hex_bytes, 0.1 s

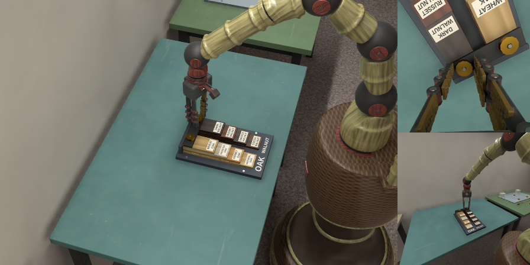R -16 1400 1284, 0 100 0, -69 0 -72, 37. Base. Camera 1487, -1 76 65, 100 1 0

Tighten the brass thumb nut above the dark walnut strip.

7FB8027FE7FF801545B7F800800800
